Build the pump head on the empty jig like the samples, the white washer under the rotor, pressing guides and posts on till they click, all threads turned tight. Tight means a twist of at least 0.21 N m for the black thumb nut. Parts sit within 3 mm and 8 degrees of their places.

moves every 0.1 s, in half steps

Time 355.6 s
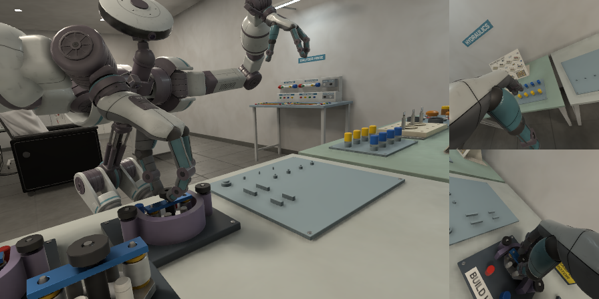C512 R472536361500600501586500448019t521537653i534574655m509578655e334484360 L563470529499600500416499555119t522514652i530370654m506370654e535483636

R500502500500562500500t503513497i498492498m500494498
R500500500499552502500t503515496i498491497m499493497
R500500500499536502500t503516496i498490497m499492497e533498484
R499502502499522502500t503514496i498491497m500494497
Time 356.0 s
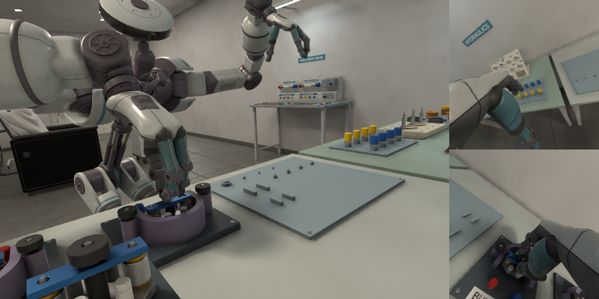C512 R472536361501600500563500423018t521537653i534574655m508577654e341481357 L563470529499600500416499555119t522514652i530370654m506370654e535483636

R497502500499512502500t502512497i498492497m500495498
R497500500499506502500t503513497i498491497m500494498
Rt503515496i498490497
R500502500500502500500t502516496m500492497
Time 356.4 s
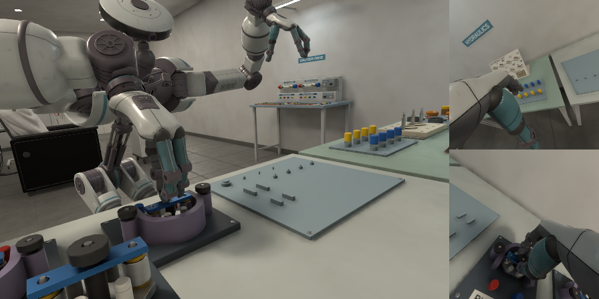C512 R472536361500600500560500420019t522537653i534574655m509578654e343481357 L563470529499600500416499555119t522514652i530370654m506370654e535483636

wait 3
Rt501508498i499495498m500496498
Rt500501500i500501500m500499500
Rt500499500m500501500
Ri500501500
Rt500499500m500501500
Rt500499500i500501500m500501500
Rt500495500i499505500m500505500
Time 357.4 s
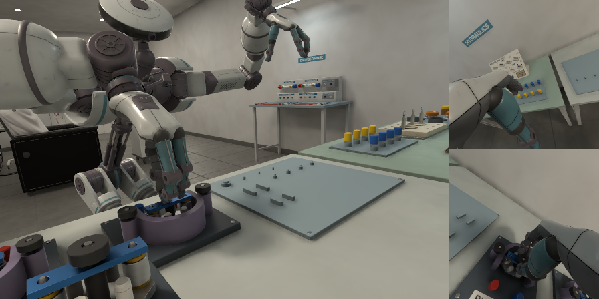C512 R472536361500600500559500419023t521535653i535577655m509580655e343481356 L563470529499600500416499555119t522514652i530370654m506370654e535483636

Rt500493500i499511500m500508500
Rt500495500m500506500
Rt500499500i500505500m500502500
hold
Ri500499500
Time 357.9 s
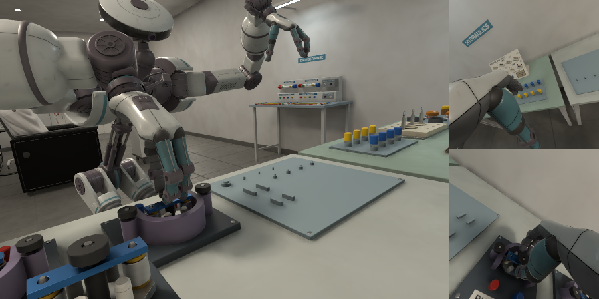C512 R472536361500600500559500419036t521530653i534587655m509586655e343481356 L563470529499600500416499555119t522514652i530370654m506370654e535483636

R511498496t500501500
R531498492
R540500487
R538500480
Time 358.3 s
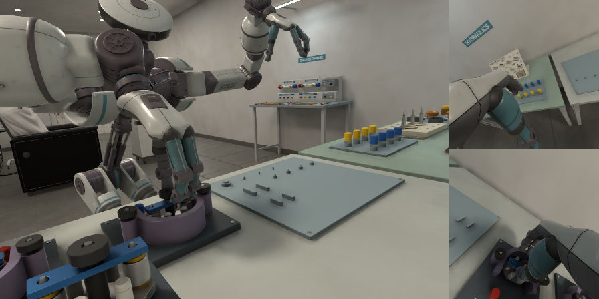C512 R476536360500600500559500419038t520527654i534586655m509586655e348478355 L563469529499600500416499555119t522514652i530370654m506370654e535483636

R527502473t501506499
R513502461t499508499
R496502459t497509499
R478502465t493508499
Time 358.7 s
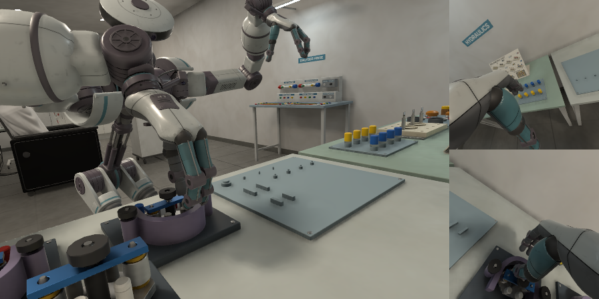C512 R481536354500600500559500419034t529531653i534586655m509586655e351478354 L563470530499600500416499555119t522514652i530370654m506370654e535483636

R465502480t490504499
R459500498t491499500
R464500517t494495500
R476502530t496492501
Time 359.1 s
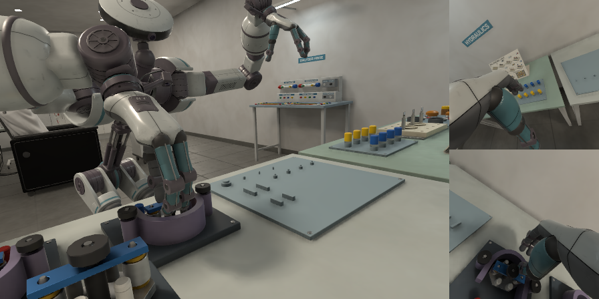C512 R474536352501600500559500419026t518540652i534586655m509586655e343481356 L563470529499600500417499555119t522514652i530370654m506370654e535483635

R491502535t500491502
R505502537t502490502
R519502530t507491502e526482491
R531502519t509496501
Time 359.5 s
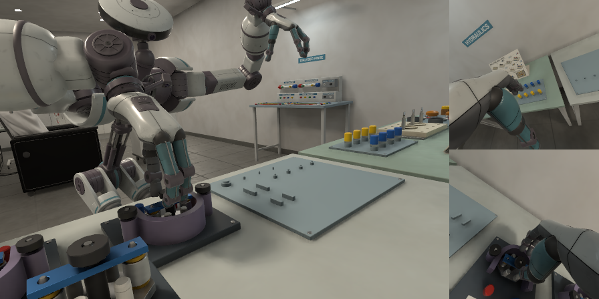C512 R473536358500600500559500419036t513529653i534586655m509586655e344480356 L562469529499600500417499555119t522514652i530370654m506370654e535483636

R536500505t510500501
R533500489t508505500
R525500474t506507499
R513500464t502509499
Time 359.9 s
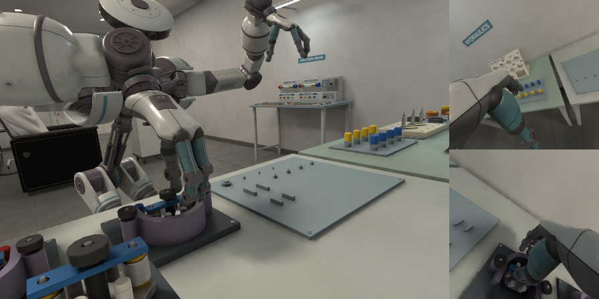C512 R480536358500600500559500419042t525523654i534586655m509586655e351478354 L563470529499600500416499555119t522514652i530370654m506370654e535483636

R496502462t499510499
R479502466t496508499
R466502481t492505499
R459500498t491500500
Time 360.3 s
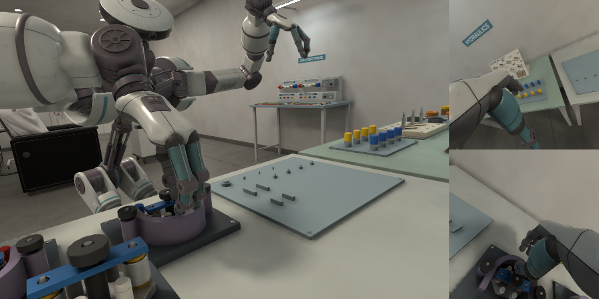C512 R478536351500600500559500419027t528538652i534586655m509586655e347480355 L563470529499600500416499555119t522514652i530370654m506370654e535483636

R464500517t491495501
R474502530t494490501
R490504536t498487502
R505504537t501486502
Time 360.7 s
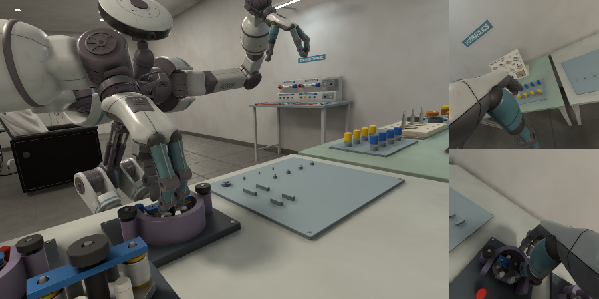C512 R472536355501600500559499419028t514537651i534586655m509586655e342482357 L563470529499600500417499555119t522514652i530370654m506370654e535483636

R520504531t506488503
R531502519t509494502e539476489
R534500503t509499501e539476489
R532498488t507504500
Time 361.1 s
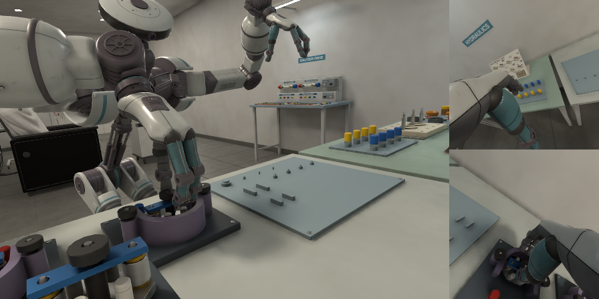C512 R477537360500600500559500419044t520521654i534586655m509586655e348478355 L563470529499600500416499555119t522514652i530370654m506370654e535483636

R524500476t505507500
R513500464t502509499
R499502462t499511499
R479502466t495510498
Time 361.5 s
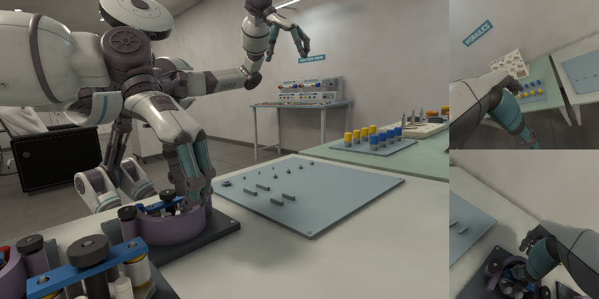C512 R481537355500600500559500419040t530525654i534586655m509586655e351478354 L563470530499600500416499555119t522514652i530370654m506370654e535483636

R465502480t490508499
R457500497t488501499
R464500517t490496500
R474502530t493491501
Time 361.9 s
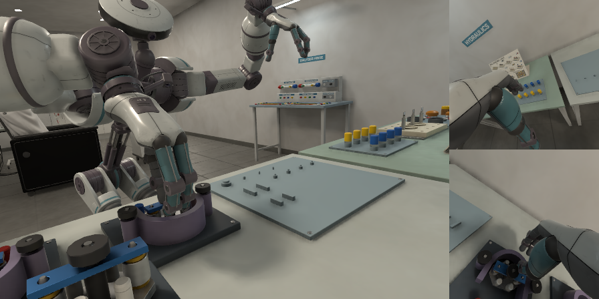C512 R474537352501600500559499419024t520542651i534586655m509586655e343481356 L563470529499600500417499555119t522514652i530370654m506370654e535483636

R490502536t497488502
R505504537t500487503
R509504532t505489503
R503504524t508494502
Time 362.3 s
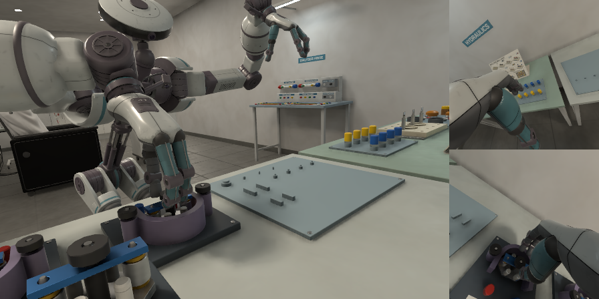C512 R473537359500600500559500419038t514528653i534586655m509586655e343481356 L563470529499600500416499555119t522514652i530370654m506370654e535483636

R495500514t508498501
R493500508t504502500
Rt502504500
R499500502
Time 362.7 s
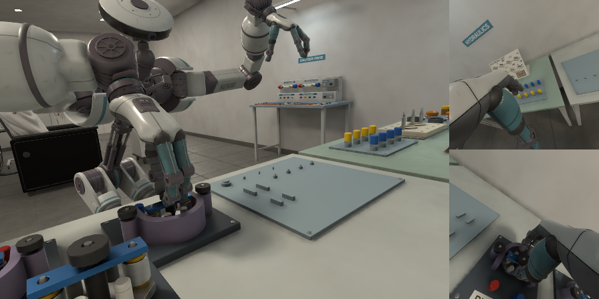C512 R472537361500600500559499419038t521528654i534586655m509586655e343481356 L563470529499600500416499555119t522514652i530370654m506370654e535483636

hold
hold
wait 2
R499500502
hold
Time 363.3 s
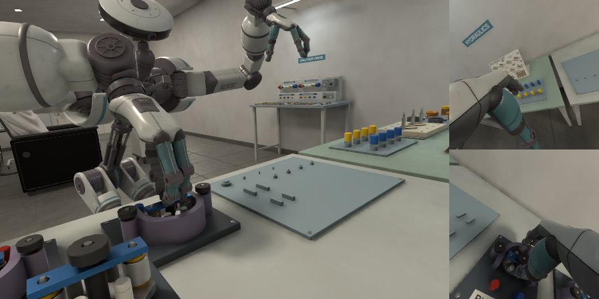C512 R472537361500600500559500419035t522530654i534586655m509586655e343481356 L563470529499600500416499555119t522514652i530370654m506370654e535483636

hold
hold
R521500494
R540500487e543474487
R541500483e540476487
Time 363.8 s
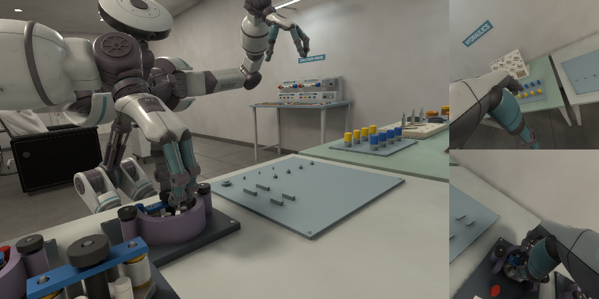C512 R475537361500600500559500419037t521529654i534586655m509586655e347479355 L562469529499600500416499555119t522514652i530370654m506370654e535483636

R532498475500500500500t500504499
R518502468t499508498
R505502461t497509498
R488502463t494508498
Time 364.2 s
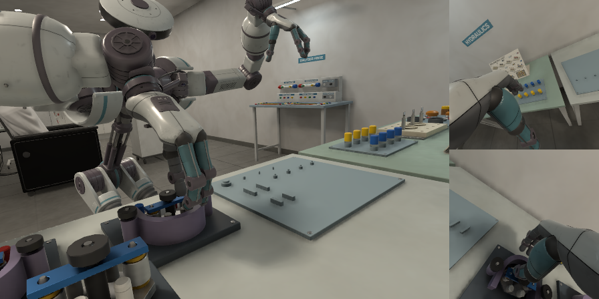C512 R481537355500600500559500419036t528529654i534586655m509586655e351477354 L563470530499600500416499555119t522514652i530370654m506370654e535482636

R470502471
R460500489t490501499
R462498507t493497500
R475486510t495494501
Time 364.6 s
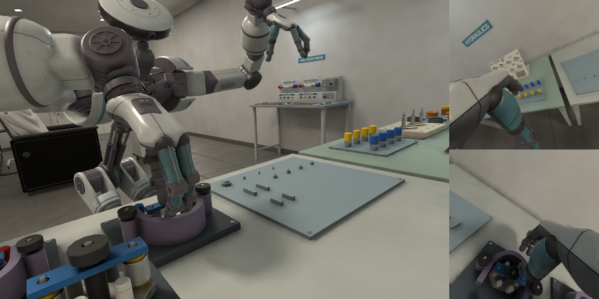C512 R474537352500600500559500419027t518538651i534586655m509586655e344481356 L563470529499600500417499555119t522514652i530370654m506370654e535482636

R491476513t499493502
R494482537t502494502
R493498560t504497501
R493514544
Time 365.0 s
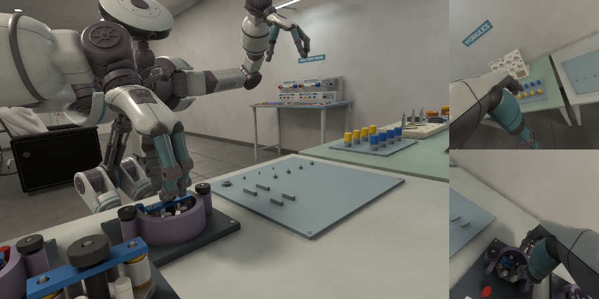C512 R472534359500600500559500419035t519531653i534586655m509586655e343481357 L563470529499600500416499555119t522514652i530370654m506370654e535482636

R497520516
R499518502t501500500
R501510498
hold
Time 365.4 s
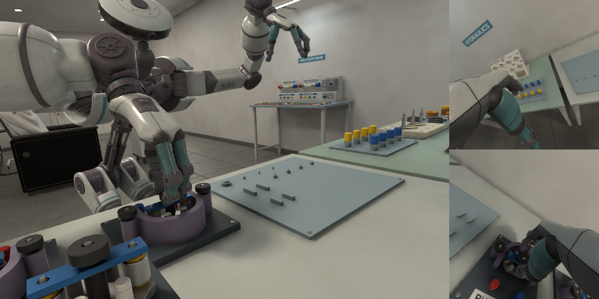C512 R472537361500600500559500419035t521531653i534586655m509586655e343481356 L563470529499600500416499555119t522514652i530370654m506370654e535482636

R500502500
hold
hold
hold
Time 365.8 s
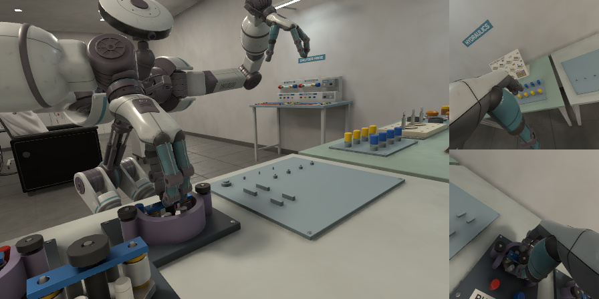C512 R472537361500600500559500419035t521531653i534586655m509586655e343481356 L563470529499600500416499555119t522514652i530370654m506370654e535482636

R500500500500506500500t500504500i500495500m500496500
R500498500498512499500t500505500i500494500m500495500
R500498500498514499500i500494500m500495500
R500500500500516500500t500504500i500494500m500495500e520486496
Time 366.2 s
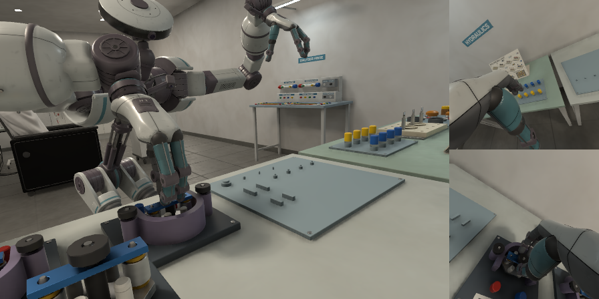C512 R472537361501600499553499415026t521535653i534580655m509581655e345481356 L563470529499600500416499555119t522514652i530370654m506370654e535482636

R500502500502534501500t500504500i500494500m500495500
R503500500502554501500t500499500i499499500m500495500
R503500500502578501500t501501500i499497499m500499500
R503500500499596502500t503514496i498492497m500494497e620454475
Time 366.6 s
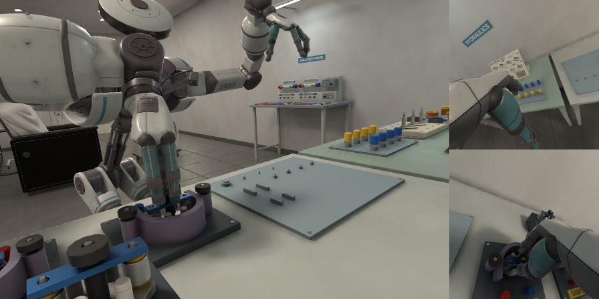C512 R472537361502600501508501400023t521535654i534577655m509578655e357475352 L563470529499600501416499555119t522514652i530370654m506370654e535483636

R502502501500602503500t504528491i498486495m499488494
R502500501500604503500t505536486i497482494m499484492e621462489
R502500501500606503500t505534487e613454498
R501498498500606503500e597450505
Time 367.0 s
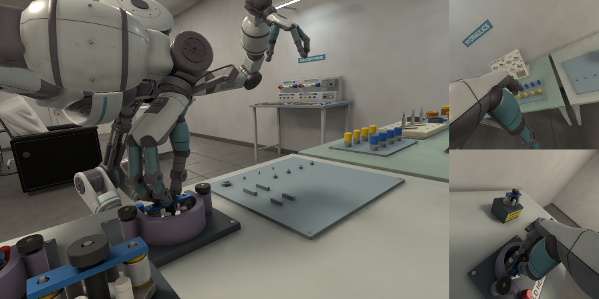C512 R472537361502600500435501424017t519538652i534575655m509577654e381466350 L563470529499600501416499555119t522514652i530370654m506370654e535483636

R501498498502604504500e576454508
R500500500502604504500e560470507
R500500500502604504500
R500500500503604503500t510533488m499484493e521504500
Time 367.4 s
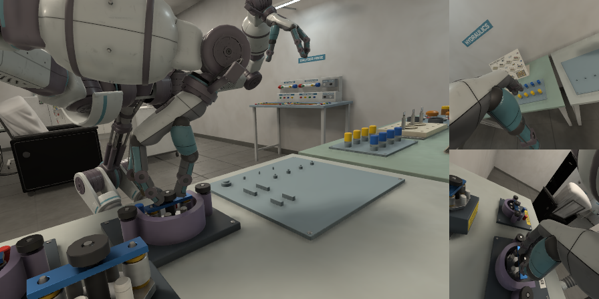C512 R473537361500600499402500482017t516539652i534574654m509577654e394461351 L563470529499600500416499555119t522514652i530370654m506370654e535483636

R500500500503604505500
R500500500503604508500
R500500500505604507500t513533488e477514496
R500500500504606501500
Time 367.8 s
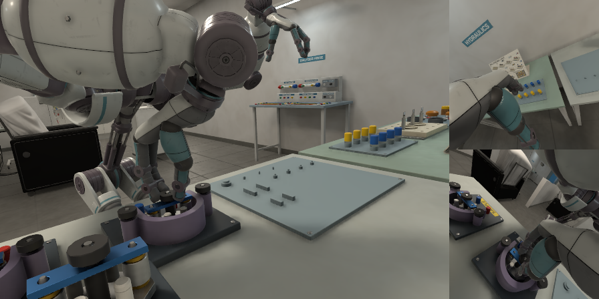C512 R472538360495600503418495556016t513540652i534574654m509578654e393463350 L563470529499600500417499555119t522514652i530370654m506370654e535482636

R499500502501606498500t516532488m499482492
R499500502501606498500
R502500501500606497500t520532488m498481491
R498500499497604497500
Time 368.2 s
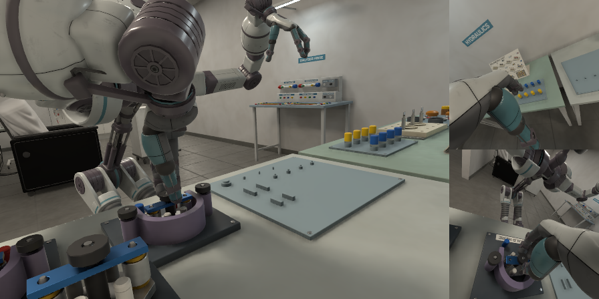C512 R473538361498600504491496599013t510542651i535577655m509573652e377468350 L563470530499600500416499555119t522514652i530370654m506370654e535482636

R496498499495596496500t523531488i495481492m499487494
R490498499494582498500t514528490i497482493m500492497e400544514
R489496501494560498500e419540514
R487496499497540497500
